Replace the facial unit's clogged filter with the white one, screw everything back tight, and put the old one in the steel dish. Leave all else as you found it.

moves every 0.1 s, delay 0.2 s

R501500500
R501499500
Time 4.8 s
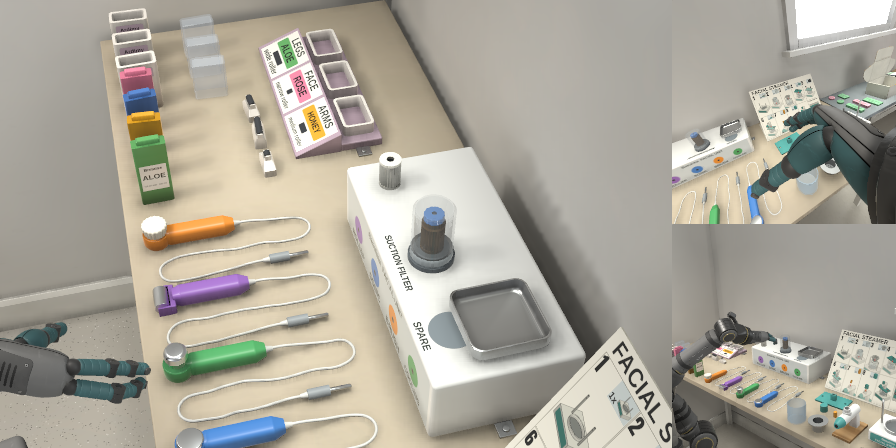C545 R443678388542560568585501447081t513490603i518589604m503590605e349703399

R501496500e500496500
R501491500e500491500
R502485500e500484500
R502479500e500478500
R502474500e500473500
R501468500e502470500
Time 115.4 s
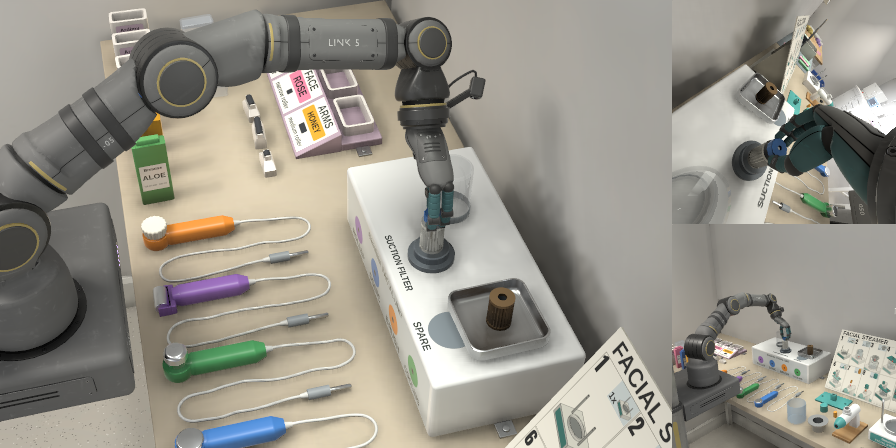C545 R529719479500600499511499401023t511522604i519557605m503558605e450662477

R501476502500463500500t501489500i499511500m500510500
R503477507500456501500t502485500i499515500m500514500
R504482512500452501500t502482500i499518500m500517500
R505489517500450500500t501484500i499514500m501514500
R507494520500449500500
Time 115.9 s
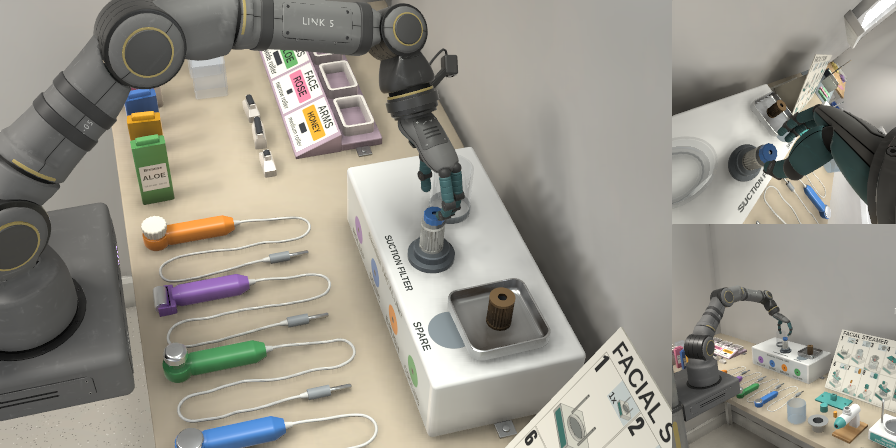C545 R529713480500600500548500412046t512511604i518569606m503570606e444651475

R508497522501449500500
R508498523501450500500
R508499523501450500500
R508499523500450500500
R509499523500450500500
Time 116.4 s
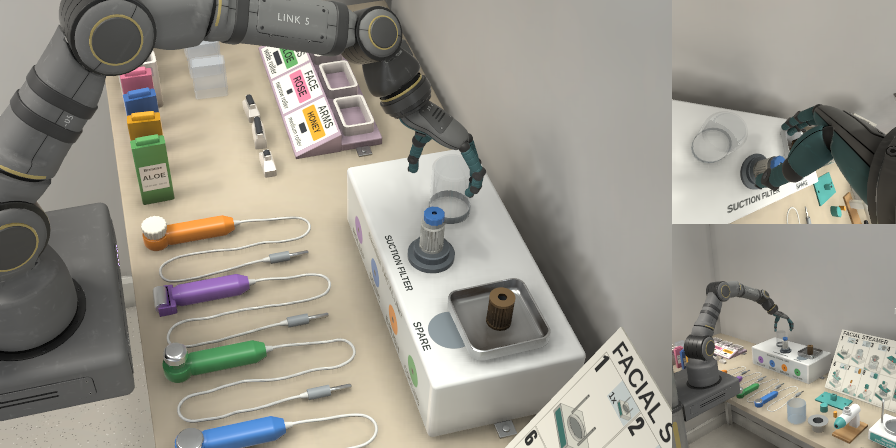C545 R532711488499600500594501465071t512498604i518580606m504581605e437641467

R509499523500450500500
R509499522501450499500
R509498521501451499500
R508498518502457499500
R507497515501465500500
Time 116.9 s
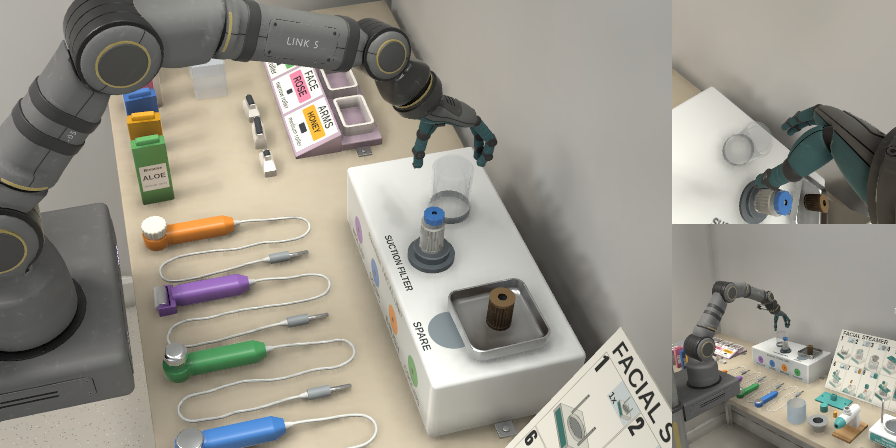C545 R535711497499600499598501522071t512497604i518580606m504581605e441641460

R505498510501477500500
hold
hold
hold
hold
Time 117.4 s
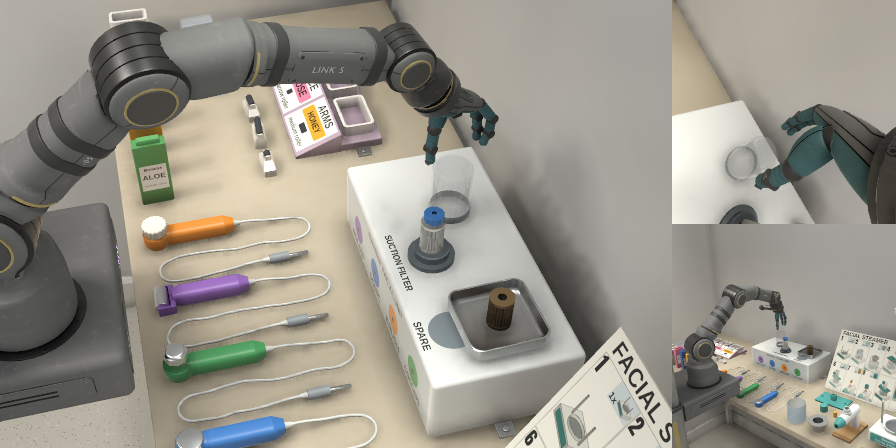C545 R537710501500600499583500556071t512497604i518580606m504581605e448646451

R500500499
R500501499
R499508499
R499517499
R499526499
R500531500
R500531500501500500500
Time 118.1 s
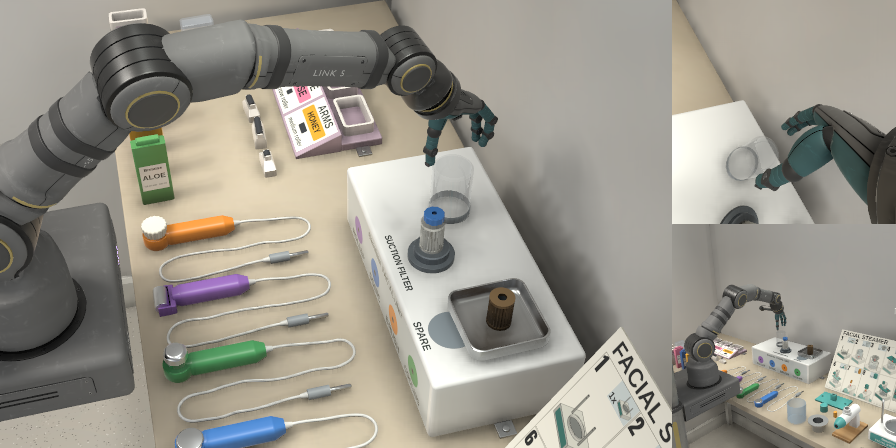C545 R537713501500600500582500557071t512497604i518580606m504581605e449647451

R499528500
R499520500
hold
hold
hold
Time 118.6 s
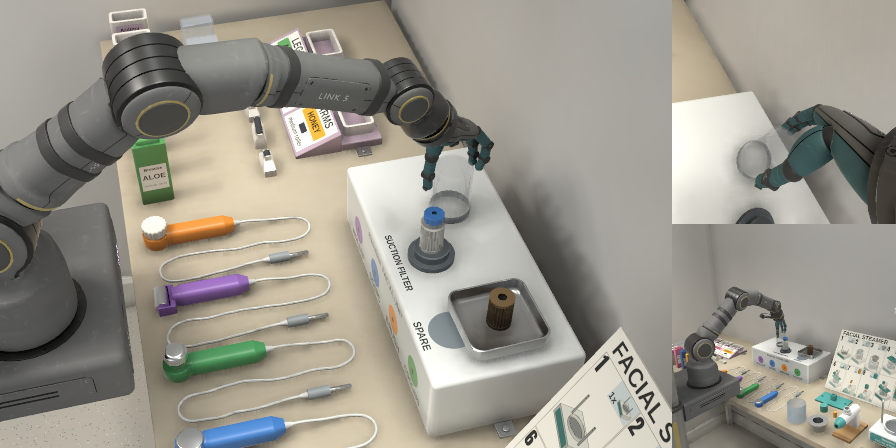C545 R536723502500600500582500557071t512497604i518580606m504581605e451649451

R500500499
hold
Rt500503500i500499500m500498500
Rt500506500i500496500m500495500
hold
Rt500505500i500496500m500495500
Rt500505500i500496500m500495500
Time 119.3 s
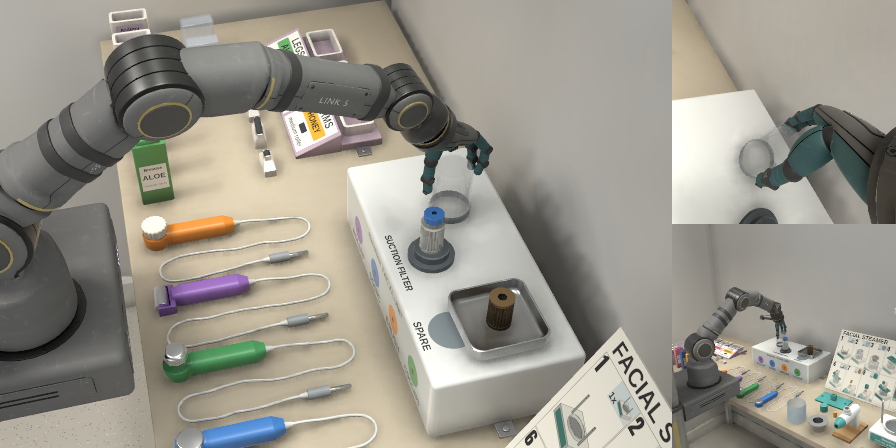C545 R536724502500600500582500557067t512500604i517579606m504579605e451649451

Rt500505500m500495500
Rt500505500i500496500m500495500
Rt500505500i500496500m500495500
Rt500499500m499500500
Rt500504500i500499500m500499500
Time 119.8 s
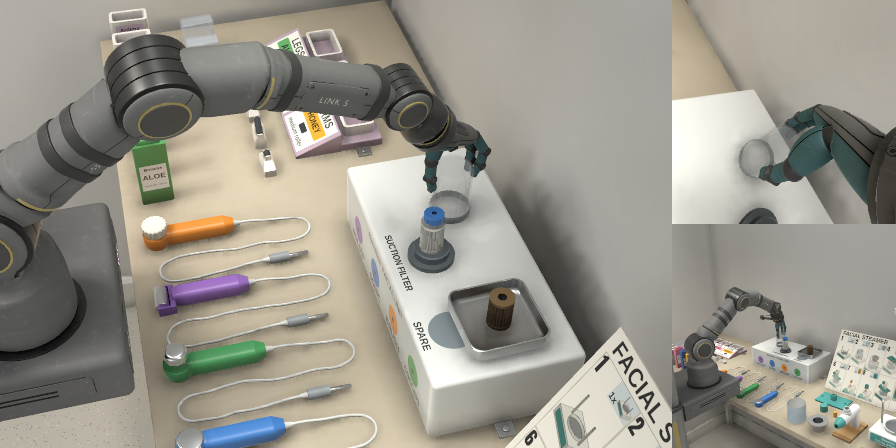C545 R536724502500600500582500557054t512506604i517573606m504573606e451649451

Rt501516499i500493500m500495499
Rt502527496i500486499m500491498
R500498499t502529495i500483498m500490498
R500488499500498500500t502528494i499482497m500488497
R500476499500495500500t501528494m501488498
R501459500500492500500e497495489
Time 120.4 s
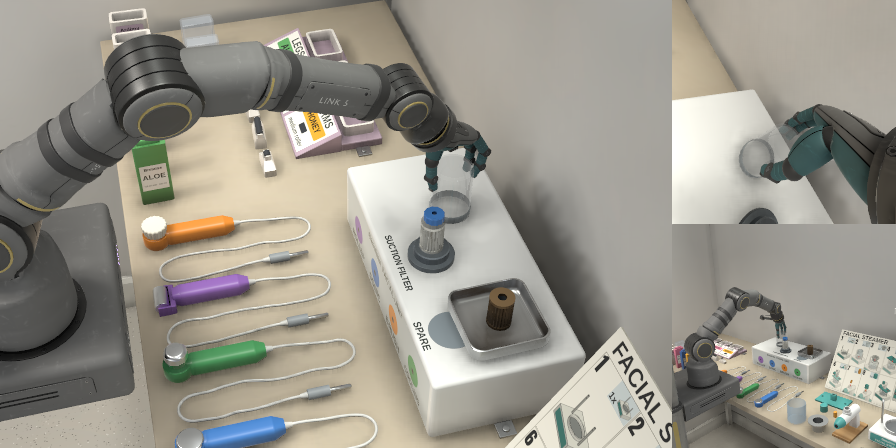C545 R536724501500600500582500557050t513509605i518571606m503572605e451649451

R501447499500490500500
R500438497500488500500
R498438492500488500500
R493451479500489500500
R488469464500490500500
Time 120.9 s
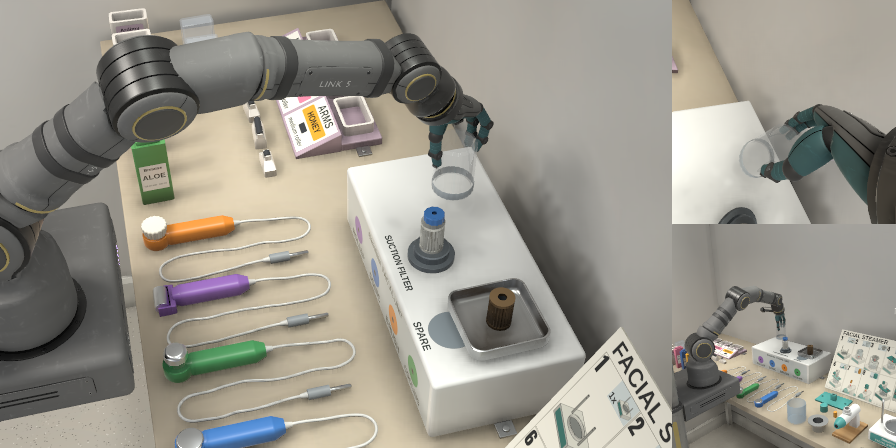C545 R537710501500600500577500564050t513509605i518571605m503571605e450647448

R483485452500492500500
R481496446500493500500
R482500450500494500500
R485502458500495500500
R490501472
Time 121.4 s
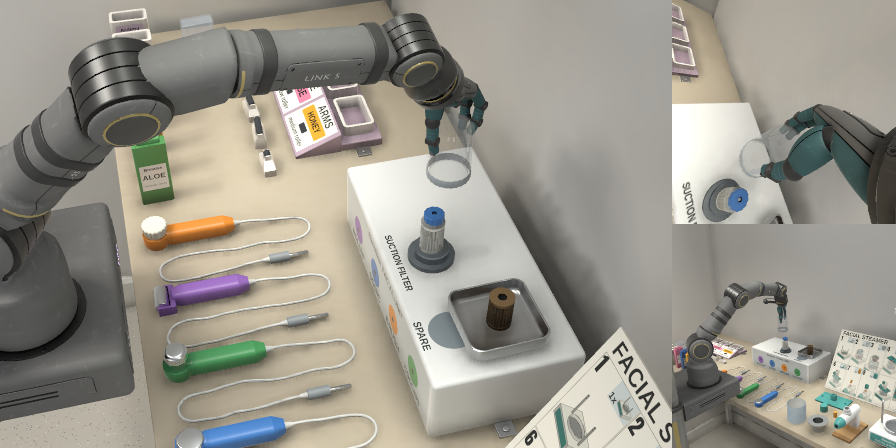C545 R533698489500600500568500573050t513509605i517571605m503571605e445642439

R494501484
hold
hold
hold
R500500500
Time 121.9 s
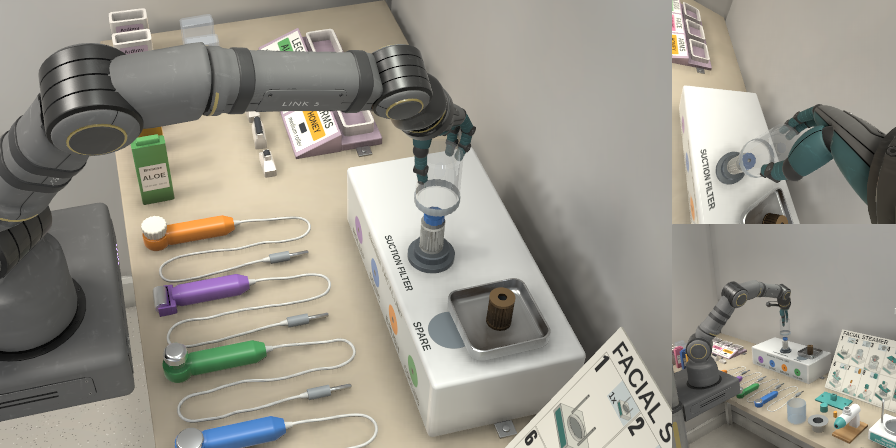C545 R529698478500600500565500576050t513509605i517571605m503571605e440639433

hold
hold
hold
R500500501
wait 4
R500502499500494500500
R500506499500486500500
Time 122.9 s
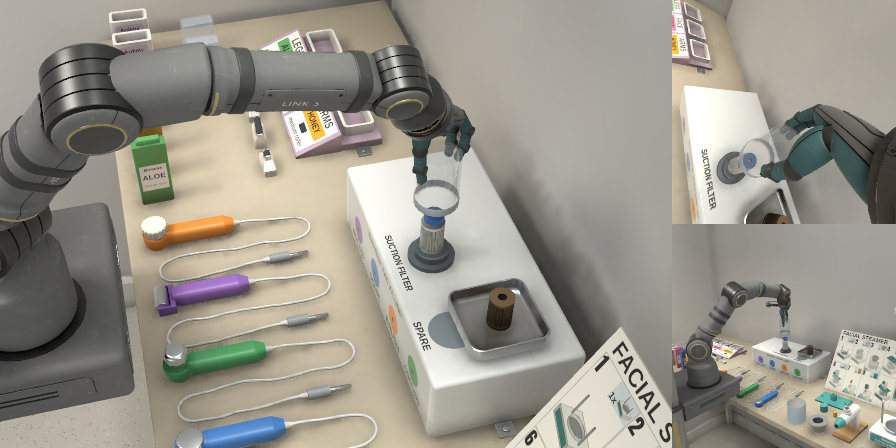C545 R528699479500600500565500576050t513509605i517571605m503571605e440639433

R500511499500476500500
R500515498501468500500
R500518498501462500500
R500522498501459500500
R500528498500457500500
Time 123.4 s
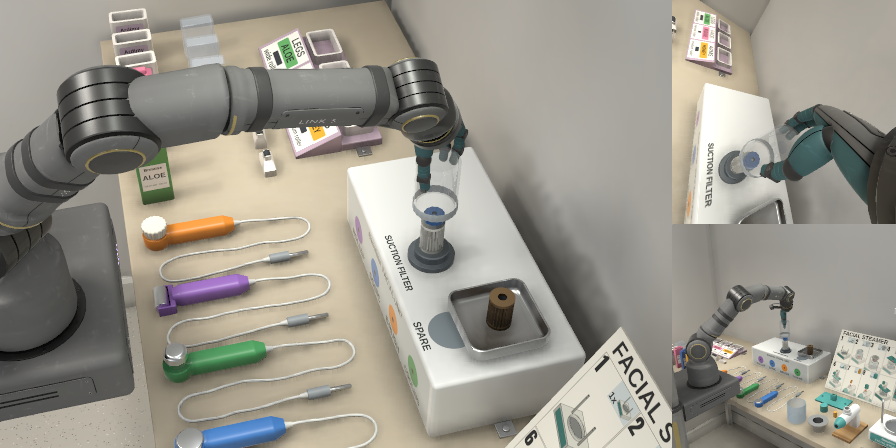C545 R528702479500600500546500589050t513509605i517571605m503571605e444644431

R500533499500458500500
R500534499500461500500
R500532499500466500500
R499526500500475500500
R499521500500484500500
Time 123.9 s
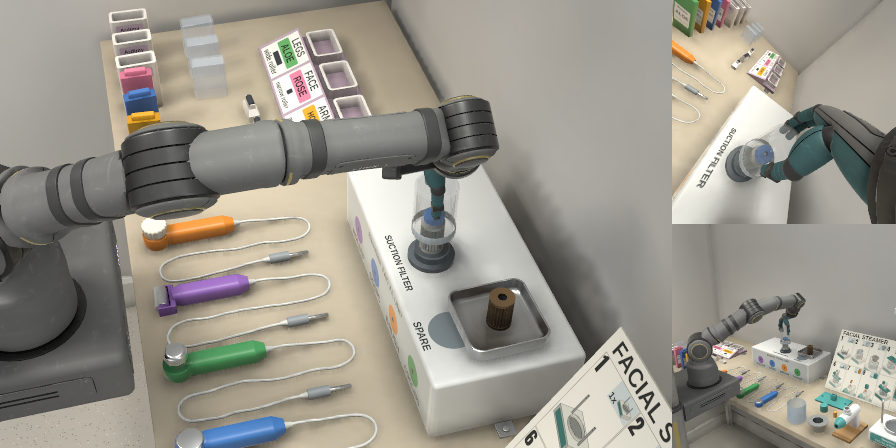C545 R528714478500600500490500600050t513509605i517571605m503571605e459663432

R499517500
R500513500500496500500
R500509499
hold
hold
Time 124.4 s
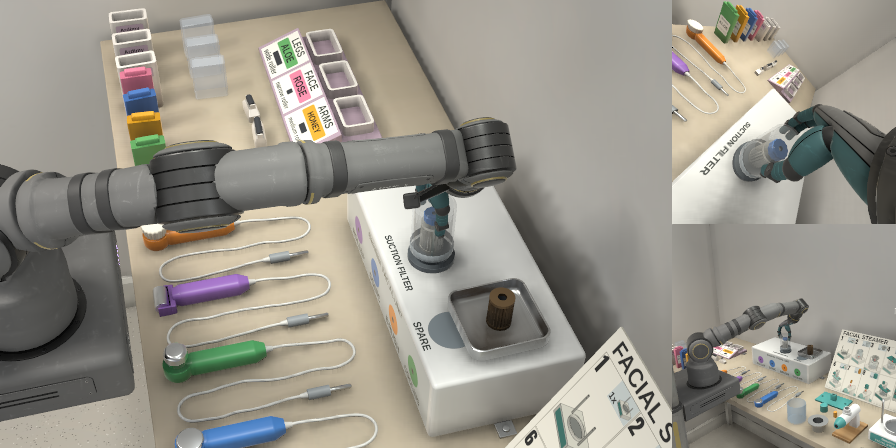C545 R528720478500600500476500597050t513509605i517571605m503571605e462669435

Rt500528494
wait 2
R500500500500505500500
R500500500500511500500
R500500500500521500500
R500500500500531500500
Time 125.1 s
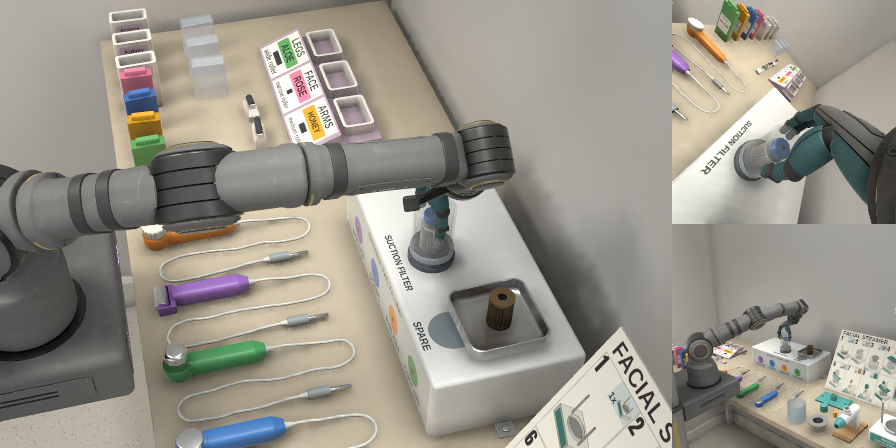C545 R528721478500600500477500597050t512509604i517571605m503572605e462669435

R500500501500545500500
R500500501500558501500
R500501501500567500500
R500502501500572500500t503529494i499483498
R500502500500572500500
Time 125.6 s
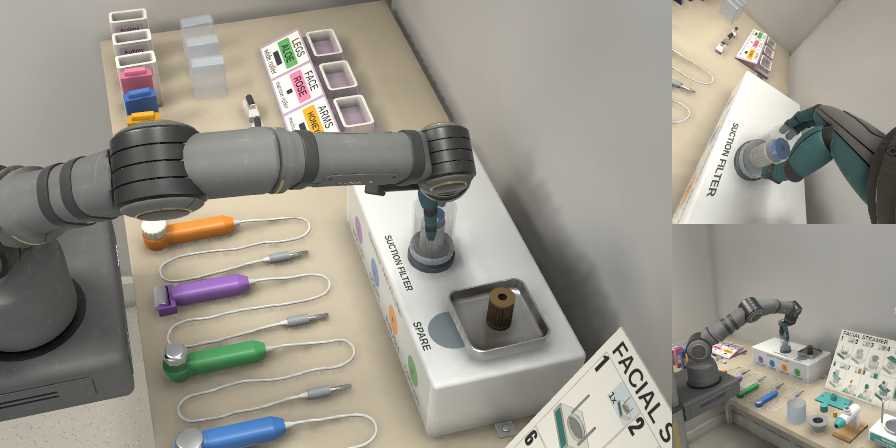C545 R528721479500600499525501597050t511509604i518570605m504571605e455657428

R500502500500570500500
R500502499501566499500
R500501499500563499500t506528494
R500501499500561499500
R501501500500564500500
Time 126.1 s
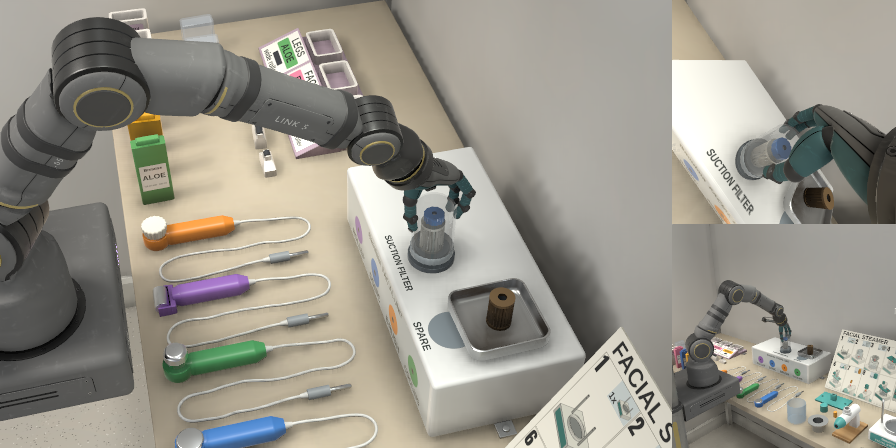C545 R528721479499600499591501541050t510509604i518571605m503572605e441639442

R501500500499568499500
R501500500498572499500e497528568
R501500500497574499500
R502500500497575499500
R501500500498574500500
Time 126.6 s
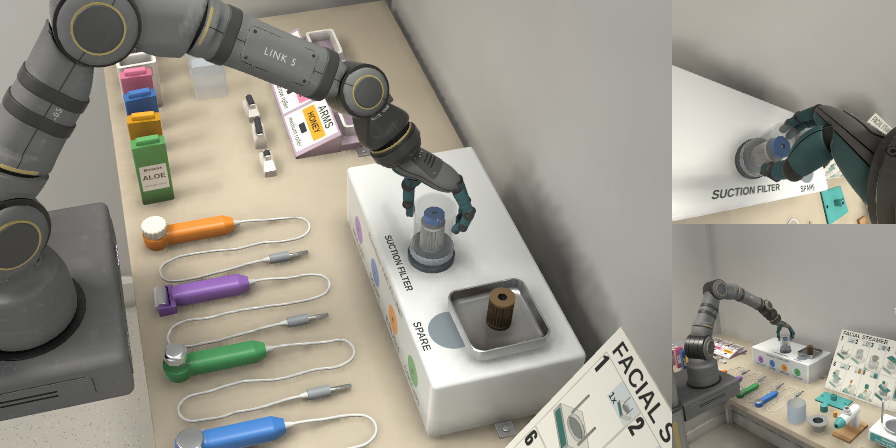C545 R529721479499600502587502450050t514510604i518572605m503572605e435642474

R501500501498573500500
R500501501499567501500
R499501501499549501500
R499501501499529501500
hold
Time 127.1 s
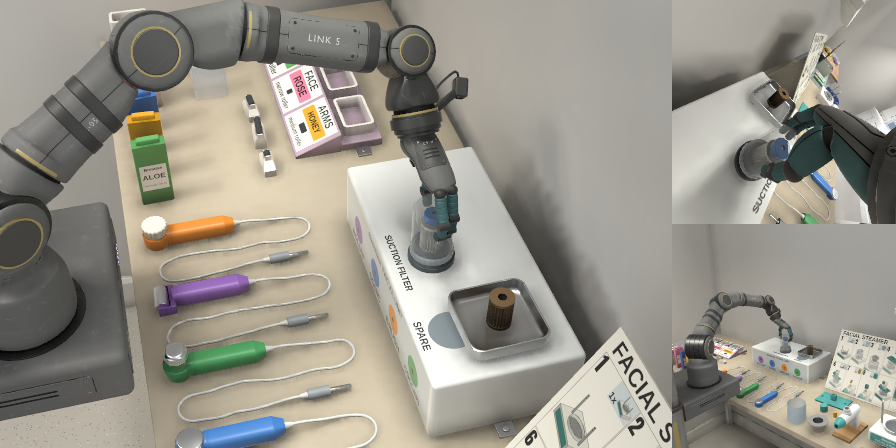C545 R529721479501600501521501402050t512509604i518570605m503571605e444659482

hold
hold
hold
hold
R499501501500499501500t502520497i498488499m501492499
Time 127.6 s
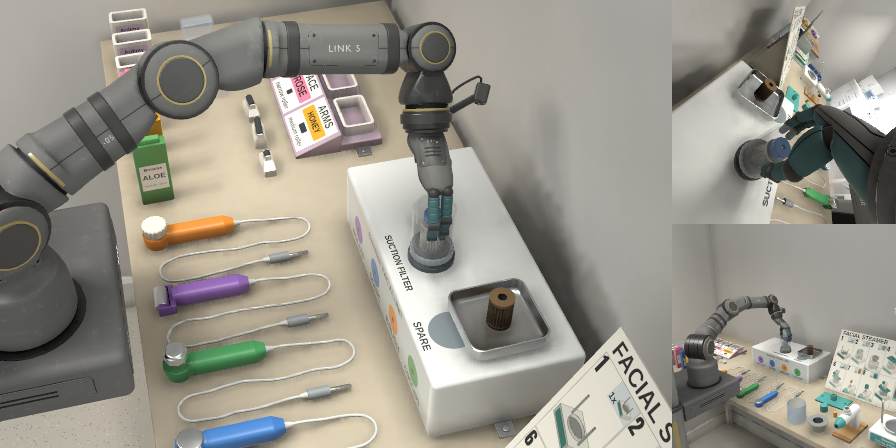C545 R529721478500600500504500400050t512509604i518571605m503571605e451668480

R499501500500498501500t500506500i499496500m500498500
R499501500500497501500t500499500i500501500m500501500
R499500500500493500500t500498500m500501500
R500500500500475500500t500498500i500502500m500502500
R500499500500455500500t500498500i500502500m500502500
R499499500500437500500t500494500i500505500m500505500
R497499499500426500500t500496500i500504500m500504500
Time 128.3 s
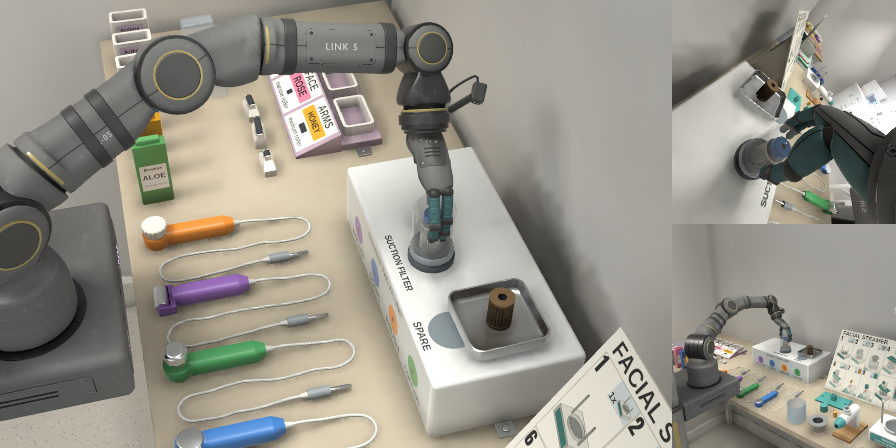C545 R529721479500600500511500401054t513506604i518573605m503573605e449665481

R497500499500421500500t500498500i500501500m500501500
R497501500501420500500i500498500m500498500
R497501501501425500500t500501500
R498500500501431499500
R499499499501436498500
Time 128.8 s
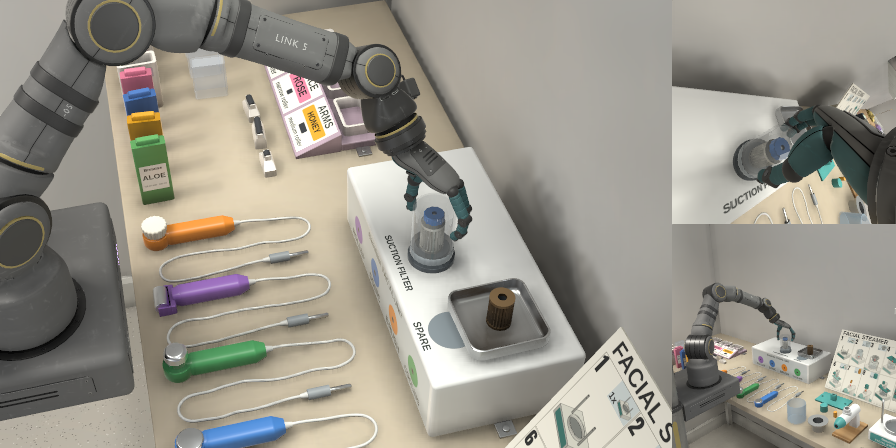C545 R529721478499600500584501446062t513502604i518576605m503577605e435644475

R500498499501440498500
R501497499501441498500
R501496499501439499500
R502495499502433499500
R502494499503427499500
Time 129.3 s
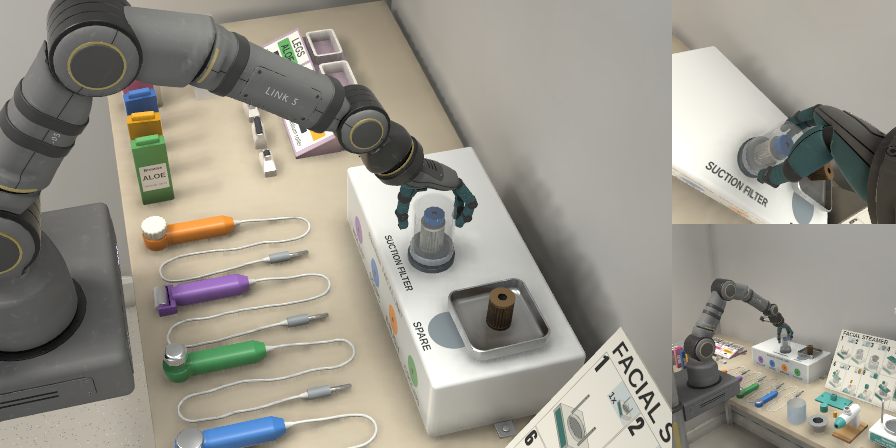C545 R528723479498600499596502527060t513503604i518576605m503576606e438637451

R503493498504423499500
R503494496504421500500
R502496495503422500500
R501499495502431501500
R500502496502451501500
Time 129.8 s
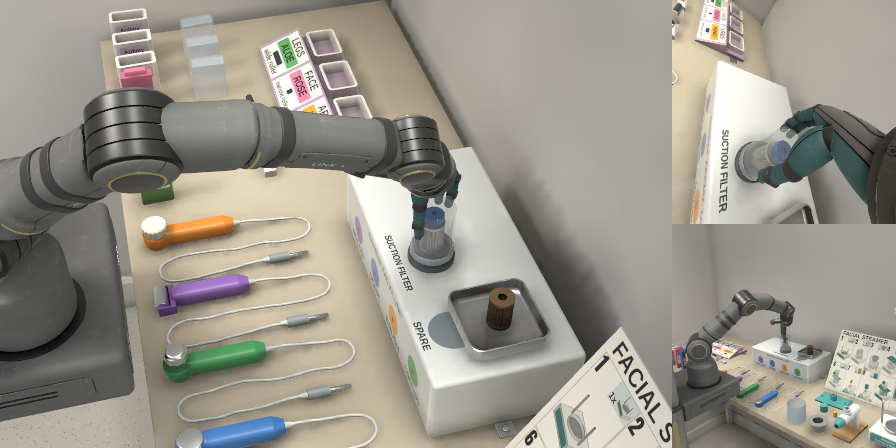C545 R528721480500600498528502596060t513503604i518575605m503575606e454657429

Rt499501500
hold
R498501498500496501500
R499500499
hold
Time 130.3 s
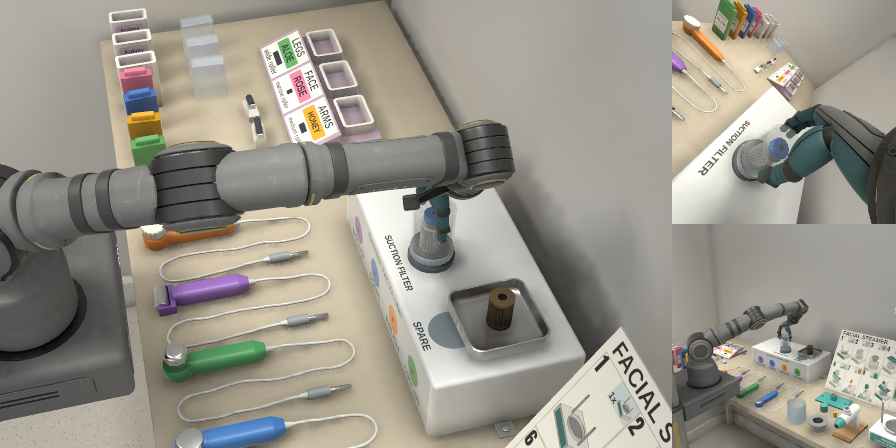C545 R529721478500600500476500597060t512503604i518575605m503575606e462670435

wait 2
Rt500504500i500496500m500496500
Rt500505500i500495500m500495500
Rt500505500m500495500
Rt501500500i500495500m500495500
Rt500503500i500498500m500499499
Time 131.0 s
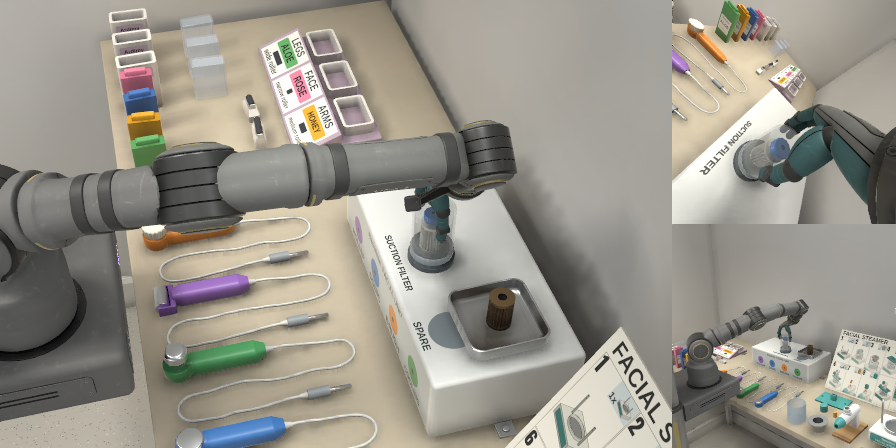C545 R528721478500600500476500597054t512505604i518572605m503572606e462670436

Rt501514499i499492499m500496499
Rt501526497i499486499m500493499
Rt502530495i499483498m500491499
R500499500500506500500
R500499500500524500500t501529494i500481497m501489498
R500499501500545500500
R500500500500561500500
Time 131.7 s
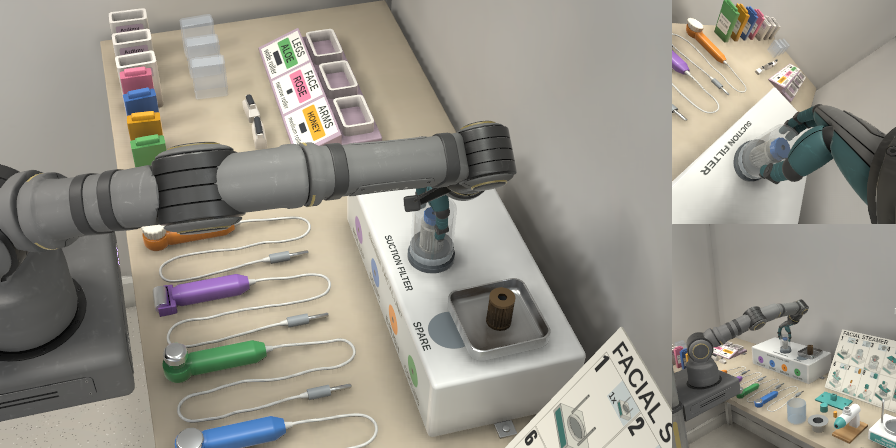C545 R528721478500600500478500597050t513508605i518570605m503570605e462670435

R500500500500569500500
R500500500500571500500
R500501500500571500500
R500501499500569500500
R500501499500567500500
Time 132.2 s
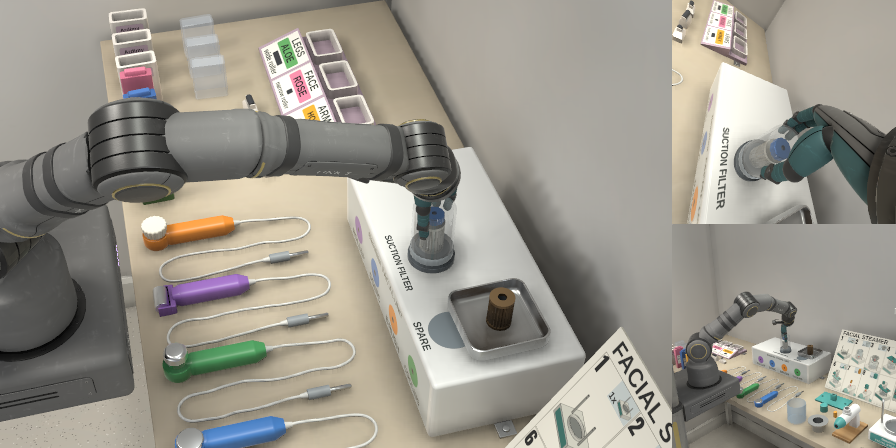C545 R528721479499600499551501586050t511507604i519569605m504570605e450651428

R500501498500564499500t505529494i498482497
R501500498500561499500
R501500498500561499500
R501500499499564500500
R501499499498568500500
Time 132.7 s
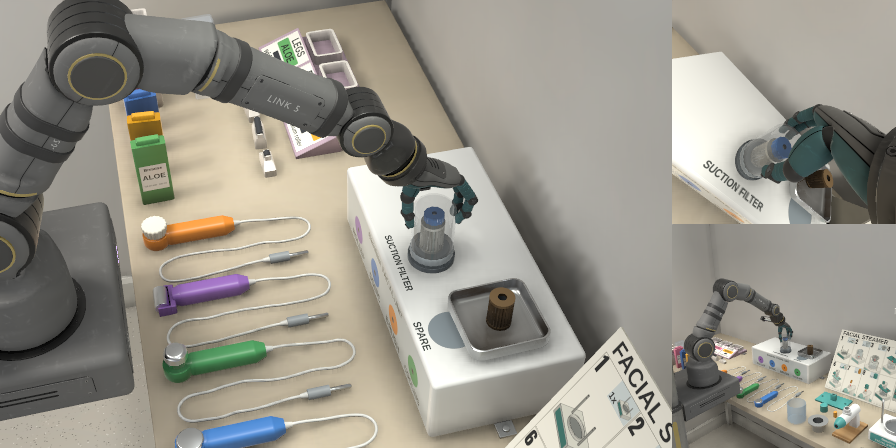C545 R529722479499600501599501512050t512509604i518570605m504571605e437637456

R501499499497571500500
R501499499497573499500e510539553
R501499499497573499500
R500499499498573500500
R500499499498572500500
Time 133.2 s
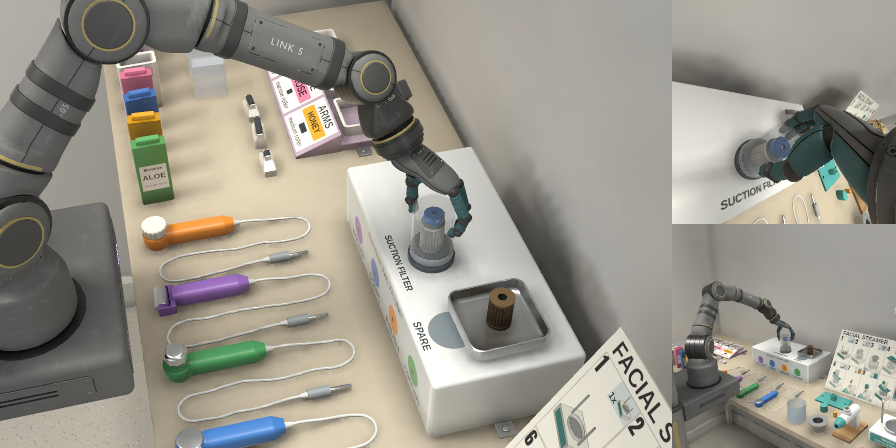C545 R529721479499600502572502430050t514508604i518570605m504570605e437647478

R499500500499563501500
R499500500499543501500
R498500500
hold
hold
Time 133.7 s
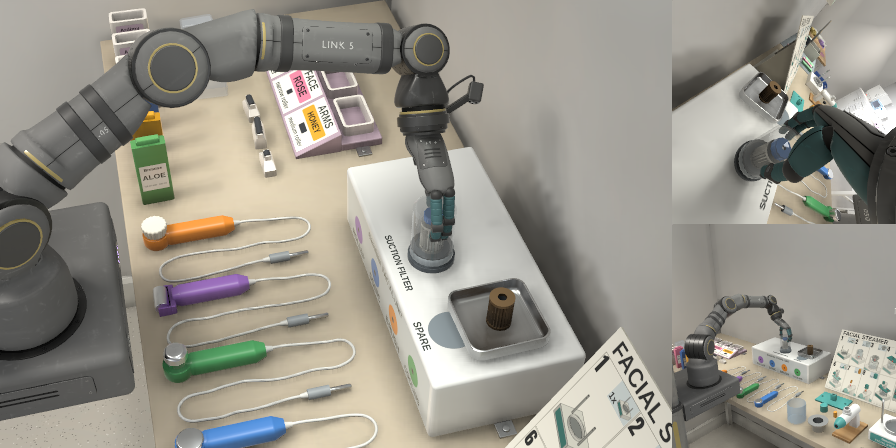C545 R529721478500600500509500400050t512508604i518569605m504570605e448664481

R499500500500501500500
hold
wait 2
R499499500500499500500t501517498i499490499m500494499
R499499500500498500500t500502500i500499500m500499500
R499499500500497500500t500499500i500501500m500501500
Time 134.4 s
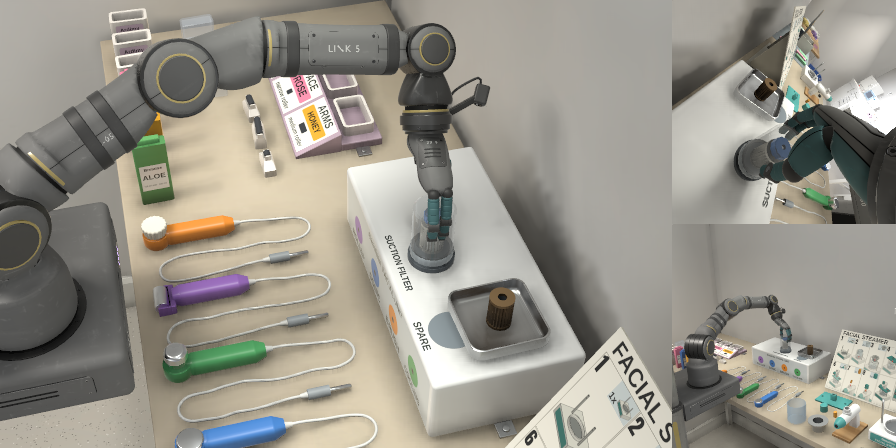C545 R529722478500600500504500400050t513508604i518570605m504570605e451667481

R499499500500493500500t500498500i500501500m500501500
R500499500500476500500t500498500i500501500m500502500
R500499500500455500500t500498500i500502500m500502500
R500499500500437500500t499495500i500505500m500506500
R498500500500426500500t499497500m500505500
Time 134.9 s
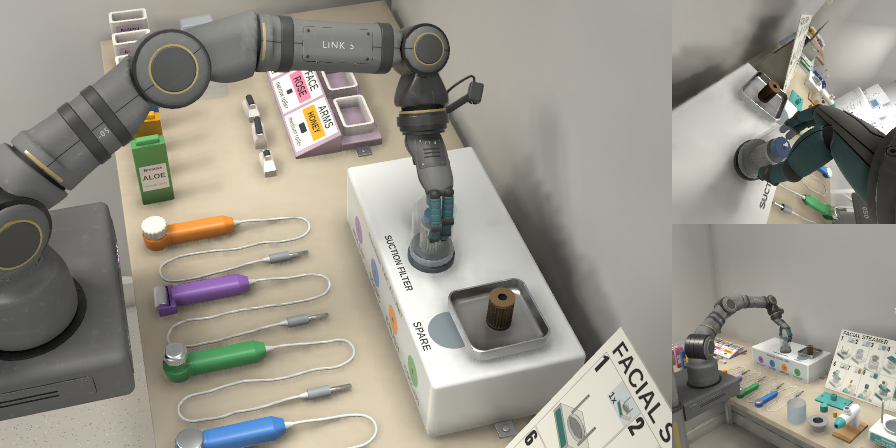C545 R529721478500600500522500403056t514505604i518573605m504573605e446661482

R498501500500422500500t499499500i500501500m500502500
R497502500500421500500m500499500
R498501500501425500500
R498500500501430500500t500501500
R499499499501436499500
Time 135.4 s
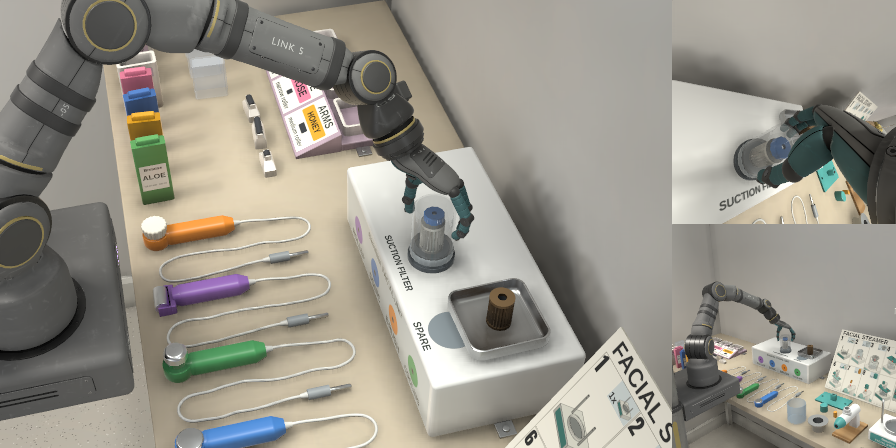C545 R529722478499600500589501454061t513502604i518575605m504576605e435644476

R500498499501439498500
R501497499501442498500i499500500
R502496499501439499500
R502495499502433499500i499499500m500499500
R503494498503427499500i500499500
